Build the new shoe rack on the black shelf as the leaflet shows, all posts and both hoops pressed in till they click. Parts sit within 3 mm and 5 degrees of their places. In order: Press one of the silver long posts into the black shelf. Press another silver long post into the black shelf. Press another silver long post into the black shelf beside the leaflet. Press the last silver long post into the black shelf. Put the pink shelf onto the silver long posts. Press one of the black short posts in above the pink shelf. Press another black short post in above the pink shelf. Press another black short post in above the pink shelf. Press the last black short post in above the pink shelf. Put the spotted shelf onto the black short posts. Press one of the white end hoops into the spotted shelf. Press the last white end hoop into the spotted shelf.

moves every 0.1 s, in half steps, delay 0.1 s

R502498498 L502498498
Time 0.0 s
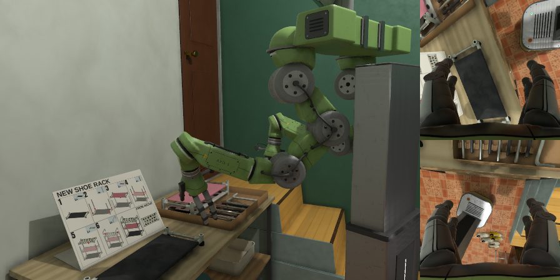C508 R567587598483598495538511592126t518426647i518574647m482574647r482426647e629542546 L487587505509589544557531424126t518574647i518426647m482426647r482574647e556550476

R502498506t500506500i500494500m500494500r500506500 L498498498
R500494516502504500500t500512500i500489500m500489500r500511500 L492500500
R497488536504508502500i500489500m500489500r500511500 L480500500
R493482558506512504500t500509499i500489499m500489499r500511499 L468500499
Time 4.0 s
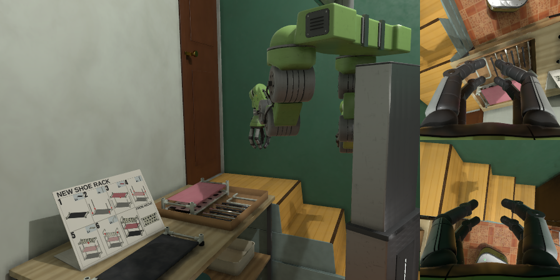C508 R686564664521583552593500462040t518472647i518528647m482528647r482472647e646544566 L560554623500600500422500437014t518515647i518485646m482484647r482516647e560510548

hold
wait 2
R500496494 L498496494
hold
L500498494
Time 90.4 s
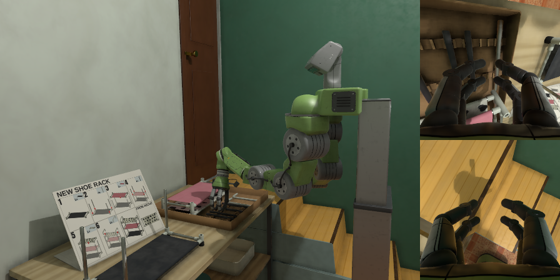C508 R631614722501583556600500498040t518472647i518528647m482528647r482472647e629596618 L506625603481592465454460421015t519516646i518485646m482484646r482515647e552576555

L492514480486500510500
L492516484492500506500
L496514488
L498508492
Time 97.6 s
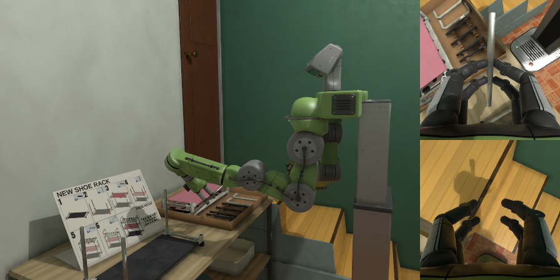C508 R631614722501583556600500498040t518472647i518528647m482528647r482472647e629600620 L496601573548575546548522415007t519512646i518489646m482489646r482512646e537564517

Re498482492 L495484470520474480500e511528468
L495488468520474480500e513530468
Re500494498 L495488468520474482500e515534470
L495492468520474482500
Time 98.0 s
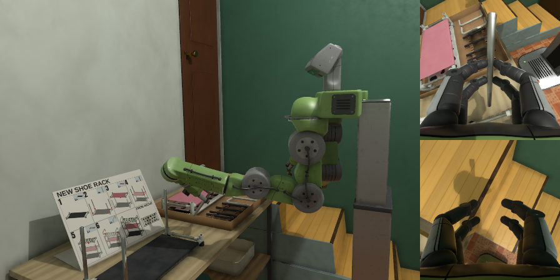C508 R631614722501583556600500498040t518472647i518528647m482528647r482472647e629598619 L494598568546560565566525430007t519512646i518489646m482489646r482512646e540570510

L493490468520474480500
L493492468520474480500
L495492468520474480500
L497494466520474482500
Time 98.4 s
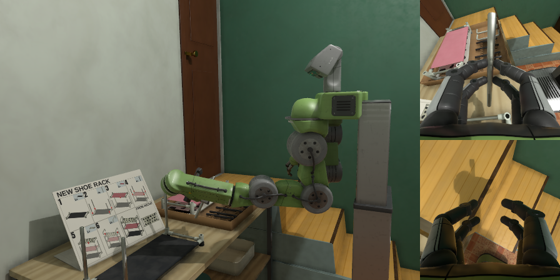C508 R631614722501583556600500498040t518472647i518528647m482528647r482472647e629598619 L492595562539543581582524448007t519512646i518489646m482489646r482512646e544576504

L495496466520474482500
L495498468520474480500
L495500468520474480500
L495502468520474482500
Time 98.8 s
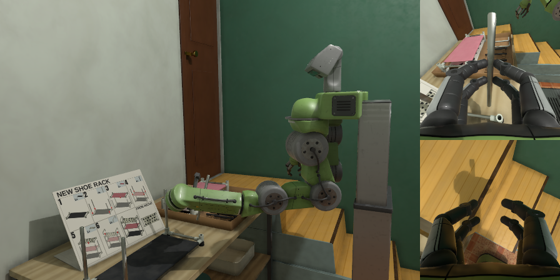C508 R631614722501583556600500498040t518472647i518528647m482528647r482472647e629598619 L490594555527526593593518468007t519512646i518489646m482489646r482512646e550580500

L495504468520474482500
L497506468520474482500
L497510470520476482500
L496514476516480486500
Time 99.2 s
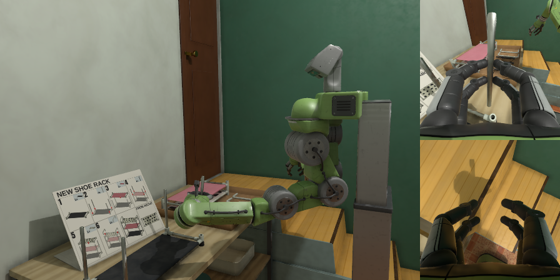C508 R631614722501583556600500498040t518472647i518528647m482528647r482472647e629598619 L488594549511510599599508488007t519512646i518489646m482489646r482512646e558583498

L498518482512484488500
L500516488508490492500
L500512494
L500506496
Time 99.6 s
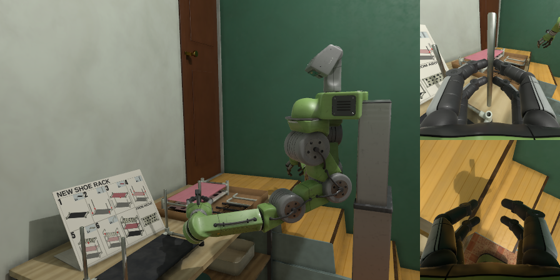C508 R631614722501583556600500498040t518472647i518528647m482528647r482472647e629598619 L487597545499500600600500501007t519512646i518489646m482489646r482512646e562586498

L502502498
hold
L502498498500498500500
hold
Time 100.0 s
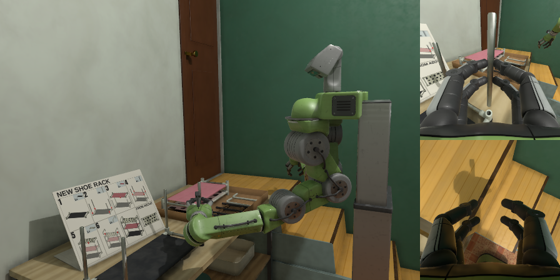C508 R631614722501583556600500498040t518472647i518528647m482528647r482472647e629598619 L487598545499500600600500501007t519512646i518489646m482489646r482512646e562586498

L502500498500500500500
hold
hold
L500506498
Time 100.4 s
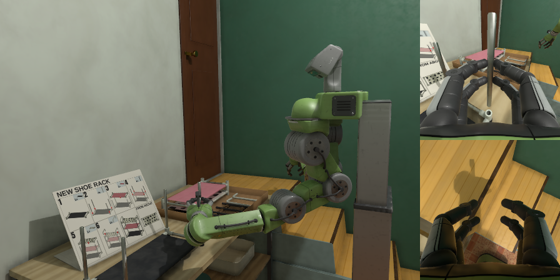C508 R631614722501583556600500498040t518472647i518528647m482528647r482472647e629598619 L487598545499500600600500501007t519512646i518489646m482489646r482512646e563586498

Re500498500 L500514498i500511496r500486494e498514500
Re500496500 L500524496e498524500
L500528496
L500524496
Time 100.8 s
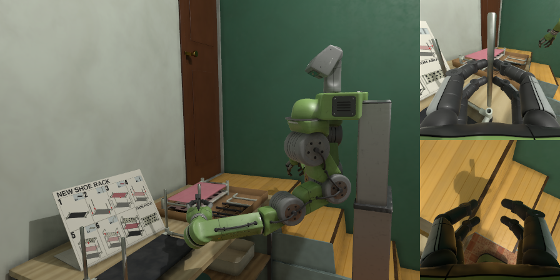C508 R631614722501583556600500498040t518472647i518528647m482528647r482472647e629598619 L487601545499500600600500501007t519512646i518489646m482489646r482512646e562589498

L502518498
L502512498498500500500
L502512498
L502512498
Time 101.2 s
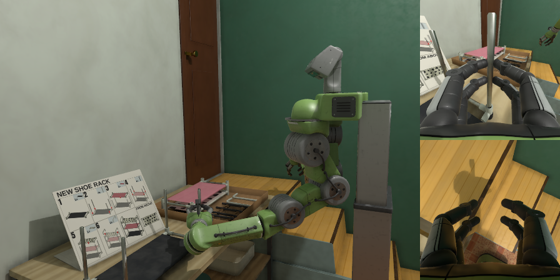C508 R631614722501583556600500498040t518472647i518528647m482528647r482472647e629598618 L487606544499500600600500501007t519512646i518489646m482489646r482512646e562590498

L502514498
L500512498
L500510498
L502506498
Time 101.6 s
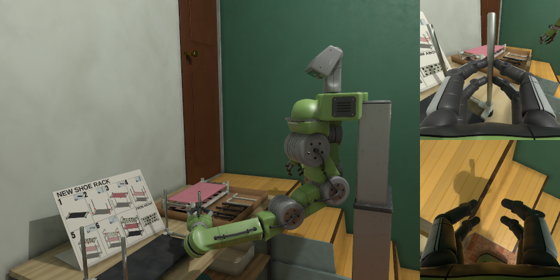C508 R631614722501583556600500498040t518472647i518528647m482528647r482472647e629598618 L487609544499501600600500501007t519512646i518489646m482489646r482512646e561591498

hold
hold
hold
Re500490494 L500506498t500484492i500524487m500524487r500475486e496492500
L500514498t500473484i500539474m500538474r500460472
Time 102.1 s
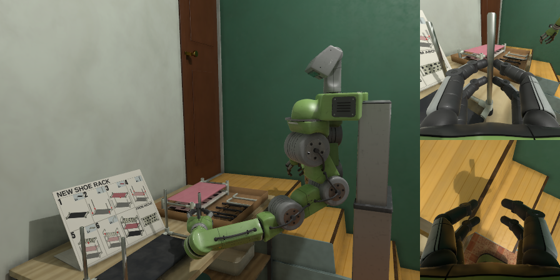C508 R631614722501583556600500498040t518472647i518528647m482528647r482472647e629598618 L487610544499501600600500501007t519512646i518489646m482489646r482512646e561592498

L502522498t500467478i500545464m500545464r500454463
L502530498
L504532498m500544465
L502530498r500455464
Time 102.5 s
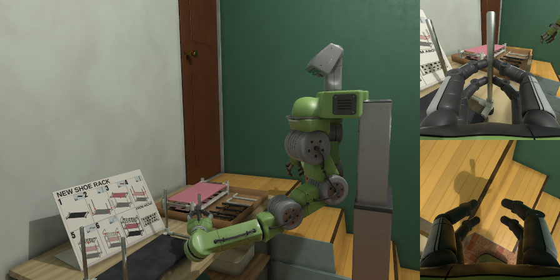C508 R632614722501583556600500498040t518472647i518528647m482528647r482472647e629597618 L487611544498500600600501502005t519510645i518490646m482491645r482511646e560591497

L500518498
L500504498
L500494498
L500486498
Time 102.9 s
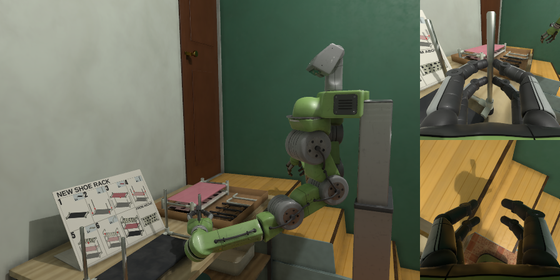C508 R632614722501583556600500498040t518472647i518528647m482528647r482472647e629597618 L487611545498500600600501502004t519510645i518490645m482490645r482511645e560591497

hold
hold
hold
L502496498
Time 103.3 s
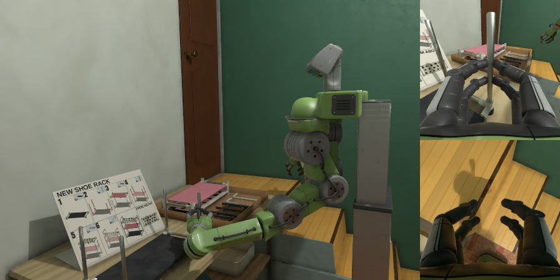C508 R631614722501583556600500498040t518472647i518528647m482528647r482472647e629597618 L487610544499501600600500501004t519510645i518490645m482490645r482511645e561591498

L502498498
L502504498
L502508500t500475485i500536476m500536476r500463476
L502506500t500491496i500514494m500514494r500486494
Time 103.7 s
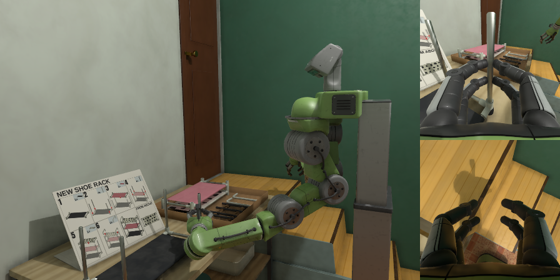C508 R631614722501583556600500498040t518472647i518528647m482528647r482472647e629597618 L487610544499501600600500501004t519510645i518490645m482490645r482511645e561591498

Lt500501500i500500501m500500501r500500501
Lt500501500i500499500m500499500r500501500
Lt500501500i500498500m500499500r500501500
L502498498t500501499i500498499m500499499r500502499
Lt500503499i500497499m500497499r500503499
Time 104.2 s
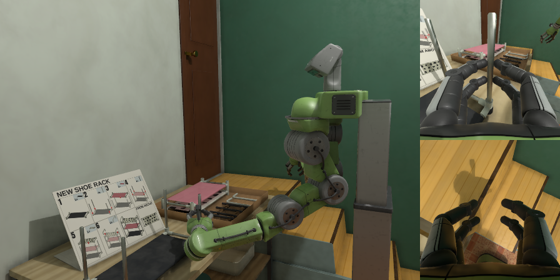C508 R631614722501583556600500498040t518472647i518528647m482528647r482472647e629597618 L487611544499501600600500501010t519513646i518488646m482488646r482513646e561591498

Lt500504499i500497499m500497499r500503499
Lt500502500i500498500
Lt500501501i500497501m500497501r500502501
Lt500501501i500497501m500497501r500502501
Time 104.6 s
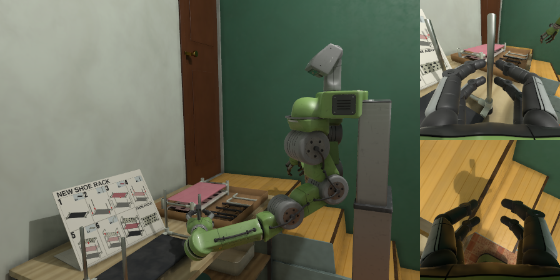C508 R631614722501583556600500498040t518472647i518528647m482528647r482472647e629597618 L487611544499501600600500501016t519517645i518484646m482484646r482516645e561591498

Lt500502501m500497501r500502501
Lt500502501
Li500499500r500501500
Lr500501500
R500498498t500503500i500496500m500496500r500504500
R498498498500502500500t500505500i500494500m500494500r500506500 L500500492
R496496498500504502500 L500500484
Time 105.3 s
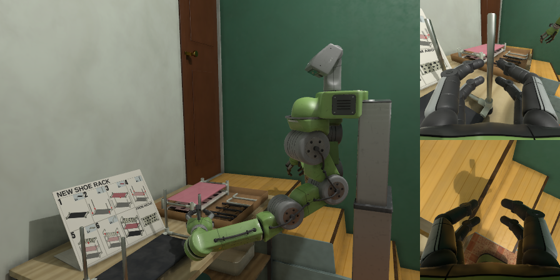C508 R631614722501583556600500498037t518473647i518527647m482527647r482473647e629597618 L487611544499501600600500501021t519519647i518482646m482482646r482518646e561591498

R492496498500506502500t500505500i500494500m500494500r500506500 L500496472
R490494496498506502500t500504499i500494498m500494498r500506498 L497492464502498500500t500501500i500498500m500498500r500501500
R486492496498510504500t500514495i500479492m500479492r500521492 L483478468506494500500
R482492496498514504500t500503500i500495499m500495499r500505499 L468464481508492500500
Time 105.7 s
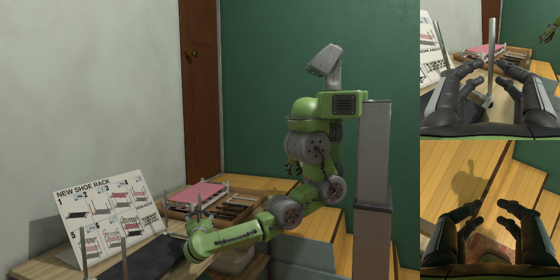C508 R629613721503583555600501493024t518479646i518519646m482519646r482481646e628596618 L486610539498500600600500502022t519519647i518481646m482481646r482519646e560591496

R478492496498516504500t500509498i500487496m500487496r500513496 L452448503510488500500r500501500
R476490496498516506500t500494503i500511504m500511504r500489504 L440434521514482500500
R476490496496518506500 L433428531516480500500
R474490494496520506500 L429426535516478500500
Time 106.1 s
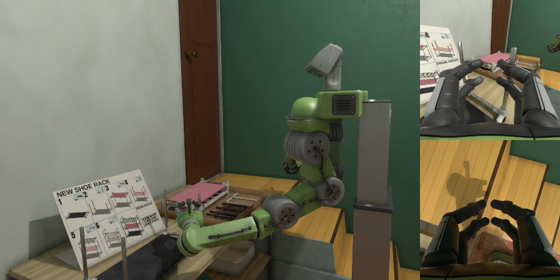C508 R624612721506584553598505482011t518485645i518512644m482512644r482488644e626595619 L475598540488492599599499512024t519520647i518480646m482480646r482520646e557589496

R472490494496520506500i500505501m500505501r500495501 L425428537514476500500
R472490496496518506500 L423432539512474498500
R470490495496520506500 L423436543510474498500e484486516
R472490496498520506500e490492508 L425438549510474498500e482480518
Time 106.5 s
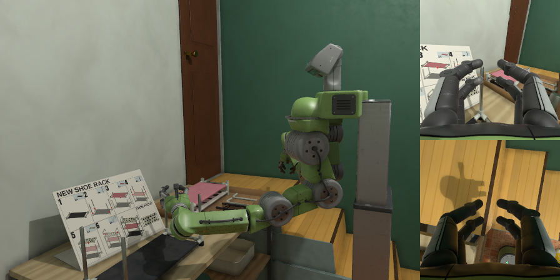C508 R619610720510586550594508468023t518480647i518520646m482520646r482480646e623593622 L459584549473483595596496527024t519520647i518480646m482480646r482520646e553588498

R472492494498520506500e484496516 L427440555506474500500
R472492494496520508500e484494518 L431444561502476502500
R472490496496520508500e484488518 L441446569498478504500
R472488496496518506500e482484516 L451450579494480508500
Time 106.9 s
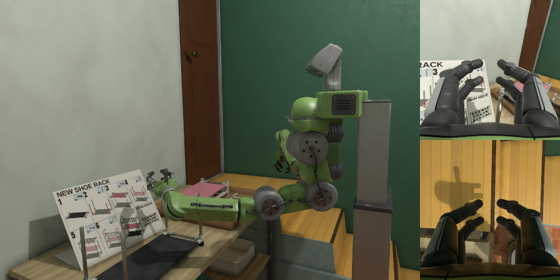C508 R612609719513588546588511454024t518480647i518520646m482520646r482480646e620592624 L443571561458479589591495542024t519520647i518480646m482480646r482520646e547584502

R472492494496518506500e484484512 L464458589488486512500e490490520
R472492494496520506500e490492506 L478462598484492514500e475480536
R472492494496520506500e490496508 L494468600482498518500e477474538
R470492495496520506500e482484516 L508476600478502522500e488484522
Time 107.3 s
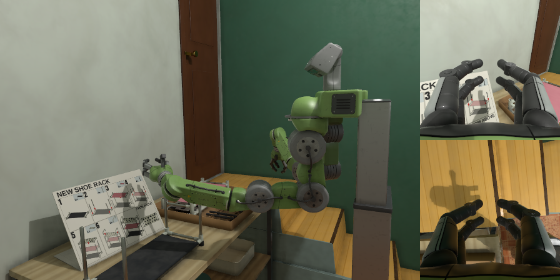C508 R606607718515590542580514441024t518480647i518520646m482520646r482480646e617589627 L436563580453483587587507548024t519520647i518480646m482480646r482520646e542580509

R472494496496520506500 L520488598474506522500
R472492496496520506500 L528492595474510524500
R472492494496520508500 L534498587474514524500
R470490493498520508500 L539504581472516522500
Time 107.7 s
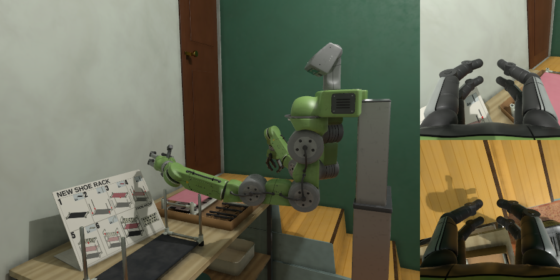C508 R600606717517591537570515430024t518480647i518520646m482520646r482480646e613586630 L441561601461491591587530540024t519520647i518480646m482480646r482520646e538577516

R472492494498518506500 L543510573472518522500
R470494493496518506500 L545512565474518522500
R472492494496520506500 L545516557474520520500
R472494494496520506500 L545520553474520520500
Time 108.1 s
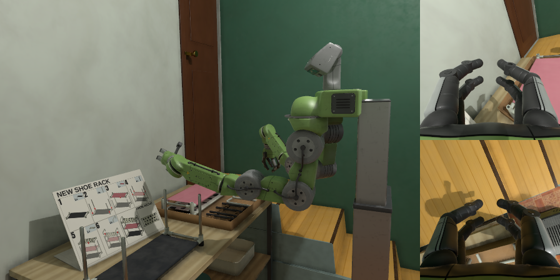C508 R594605716518593532558516421024t518480647i518520646m482520646r482480646e609583632 L450564616473504596584549522024t519520647i518480646m482480646r482520646e536574522

R470494493496520506500 L545524549472520520500
R472492494498520506500 L545524545474520520500
R472494494498520508500 L543524539474520520500
R472496494496518506500 L543526535474522520500
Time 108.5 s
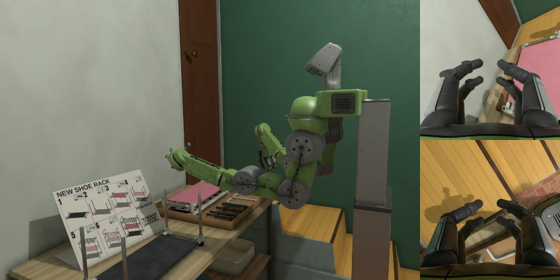C508 R588604715518594527545517412024t518480647i518520646m482520646r482480646e606579635 L459569627485520597577563499024t519520647i518480646m482480646r482520646e535571527

R470494493496518506500 L542528527474522520500
R470494493496520506500 L540530521474522518500
R472494494498520508500 L540532515474522518500
R472494494498520508500 L540530515474522518500
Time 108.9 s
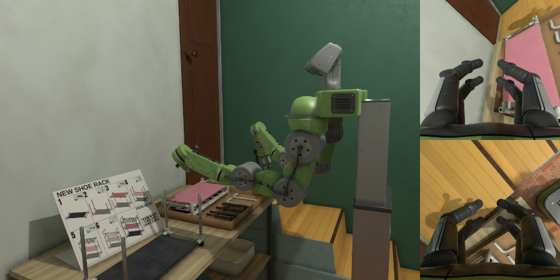C508 R581604715518596522531515406024t518480647i518520646m482520646r482480646e603576638 L468576633496536593566571475024t519520647i518480646m482480646r482520646e534568531

R472494492498520506500 L540530513474522518500
R470496491496520506500 L538528513474522518500
R470496493496518506500 L536528509474522518500
R472496494496518508500 L534530503474524518500e496496526
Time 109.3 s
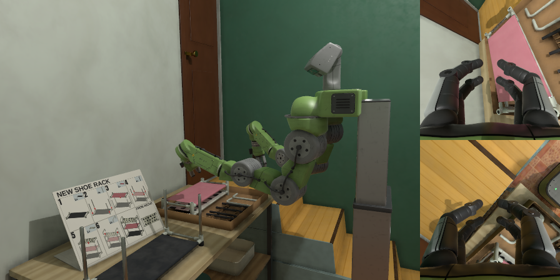C508 R575603714516597517516514402024t518480647i518520646m482520646r482480646e599573640 L476584636504553584550572452024t519520647i518480646m482480646r482520646e534565536

R472496494498520508500e492496508 L530528495474524518500e494498524
R472496492498520506500 L526524490474524516500
R470494491496520506500 L526522486474524516500
R470496491496520506500 L526524486476524516500
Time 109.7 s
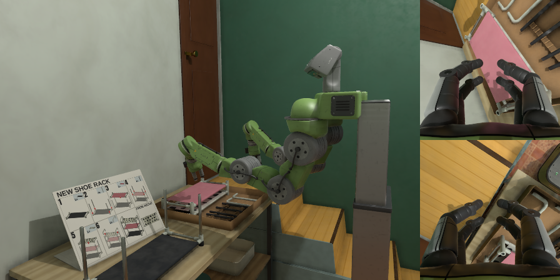C508 R568603713514598513502513401024t518480647i518520646m482520646r482480646e596571642 L482590635510569572532566432024t519520647i518480646m482480646r482520646e534564540

R472498494498520506500 L524524486476524516500
R472498494498520508500 L526526486474524516500
R472498494496518508500 L524524484474524516500
R472496494496518508500 L522520484474524516500
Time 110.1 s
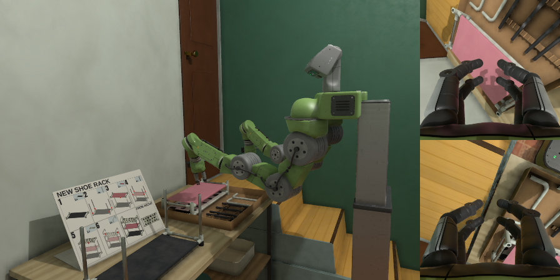C508 R562603712511599508486510401024t518480647i518520646m482520646r482480646e593569645 L487596632512582556511555417024t519520647i518480646m482480646r482520646e534561544

R472498492498520506500 L518516480474526516500
R472498492498520506500 L514512478474526514500
R472498492498520506500 L510510474476526514500
R472498494498520508500 L508506472476526514500
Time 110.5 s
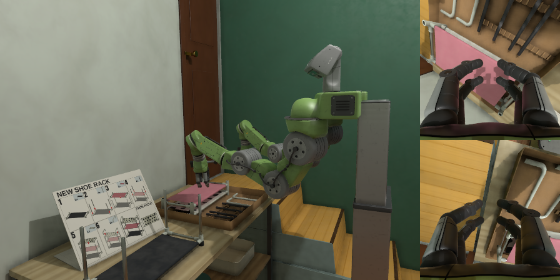C508 R556603711507600505472506404024t518480647i518520646m482520646r482480646e590568647 L491600628512592537490539408024t519520647i518480646m482480646r482520646e535558548

R474500492498518506500 L508506472474526512500
R476498492496516506500 L508504472474526512500
R478498492496516506500 L508506472474526514500
R480498494498516506500 L508508472476526514500
